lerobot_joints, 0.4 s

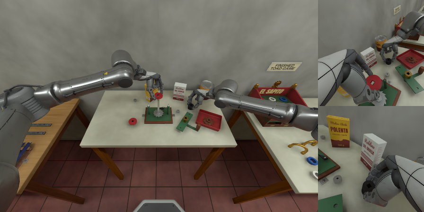R joints 51 62 -66 105 64 -36 47, 672 -204 791, -12 36 -93, 95 32 0, 25, tips 15 29 134, 26 70 136, 7 70 135, -12 46 60. L joints 64 47 -58 115 68 -59 52, 613 2 931, -22 -30 -93, -82 57 1, 26, tips 14 -20 134, 16 -76 135, 7 -49 68, -11 -47 60. Torso joints 641. Base. Head 0 46. Camera 137 -1 1341, 69 0 -72, 0 -100 0
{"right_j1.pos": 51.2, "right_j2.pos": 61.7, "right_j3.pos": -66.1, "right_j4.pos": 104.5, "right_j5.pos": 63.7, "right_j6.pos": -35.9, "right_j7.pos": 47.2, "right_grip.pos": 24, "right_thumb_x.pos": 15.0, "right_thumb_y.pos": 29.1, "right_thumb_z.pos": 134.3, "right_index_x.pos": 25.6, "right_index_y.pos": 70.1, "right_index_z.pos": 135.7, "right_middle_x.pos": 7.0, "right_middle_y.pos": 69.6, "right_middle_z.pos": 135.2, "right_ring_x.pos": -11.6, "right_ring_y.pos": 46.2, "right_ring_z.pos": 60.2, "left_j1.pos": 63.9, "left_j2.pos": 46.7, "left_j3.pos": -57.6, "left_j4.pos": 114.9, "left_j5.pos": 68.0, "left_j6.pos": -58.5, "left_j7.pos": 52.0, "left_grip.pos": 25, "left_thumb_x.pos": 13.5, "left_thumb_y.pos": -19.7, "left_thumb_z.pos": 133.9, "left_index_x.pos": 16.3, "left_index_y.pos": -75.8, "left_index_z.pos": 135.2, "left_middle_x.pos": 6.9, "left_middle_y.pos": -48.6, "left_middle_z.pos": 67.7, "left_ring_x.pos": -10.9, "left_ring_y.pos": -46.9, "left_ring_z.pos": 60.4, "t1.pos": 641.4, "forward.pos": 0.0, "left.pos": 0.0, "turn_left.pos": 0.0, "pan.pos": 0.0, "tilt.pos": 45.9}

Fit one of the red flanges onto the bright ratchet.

{"right_j1.pos": 51.2, "right_j2.pos": 61.7, "right_j3.pos": -66.1, "right_j4.pos": 104.5, "right_j5.pos": 63.7, "right_j6.pos": -35.9, "right_j7.pos": 47.2, "right_grip.pos": 10, "right_thumb_x.pos": 16.0, "right_thumb_y.pos": 51.1, "right_thumb_z.pos": 127.4, "right_index_x.pos": 24.3, "right_index_y.pos": 57.1, "right_index_z.pos": 131.8, "right_middle_x.pos": 6.1, "right_middle_y.pos": 60.9, "right_middle_z.pos": 131.9, "right_ring_x.pos": -11.6, "right_ring_y.pos": 46.2, "right_ring_z.pos": 60.1, "left_j1.pos": 63.2, "left_j2.pos": 46.3, "left_j3.pos": -58.1, "left_j4.pos": 114.9, "left_j5.pos": 66.5, "left_j6.pos": -58.0, "left_j7.pos": 52.1, "left_grip.pos": 11, "left_thumb_x.pos": 13.5, "left_thumb_y.pos": -45.7, "left_thumb_z.pos": 127.9, "left_index_x.pos": 19.7, "left_index_y.pos": -50.7, "left_index_z.pos": 127.3, "left_middle_x.pos": 6.9, "left_middle_y.pos": -47.9, "left_middle_z.pos": 68.4, "left_ring_x.pos": -10.9, "left_ring_y.pos": -47.0, "left_ring_z.pos": 60.4, "t1.pos": 641.4, "forward.pos": 0.0, "left.pos": 0.0, "turn_left.pos": 0.0, "pan.pos": 0.0, "tilt.pos": 45.9}
